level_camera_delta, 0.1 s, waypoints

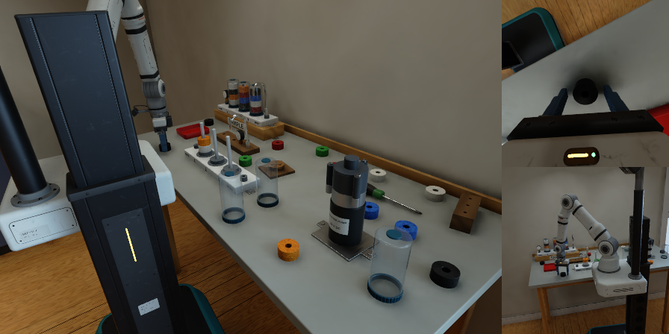R -373 444 1160, 0 100 0, -23 0 97, 70. Base. Camera 465, -3 44 90, 100 6 0

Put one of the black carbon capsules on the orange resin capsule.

R500500500500500500470 B501500500
